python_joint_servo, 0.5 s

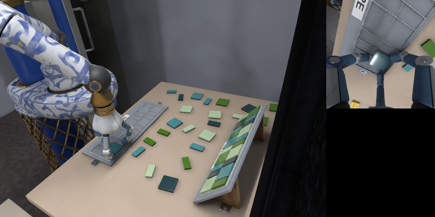R joints -114 -53 -123 126 -66 48 37, 382 -115 22, -8 1 -100, 100 1 -8, 53, tips 0 -36 136, 29 15 135, -31 17 137. Torso joints 596. Base. Camera 865 -470 523, -50 67 -55, 84 53 -12
arm.servo_j([-1.984, -0.919, -2.152, 2.202, -1.152, 0.839, 0.639])
arm.gripper.move(0.053)
arm.move_thumb(0.000, -0.036, 0.136)
arm.move_index(0.029, 0.015, 0.135)
arm.move_middle(-0.031, 0.017, 0.137)
torso.move(0.596)
base.move(0.000, 0.000, 0.000)

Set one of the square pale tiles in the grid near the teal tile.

arm.servo_j([-1.944, -0.875, -2.090, 2.213, -1.089, 0.872, 0.603])
arm.gripper.move(0.061)
arm.move_thumb(0.000, -0.038, 0.140)
arm.move_index(0.033, 0.019, 0.140)
arm.move_middle(-0.033, 0.020, 0.141)
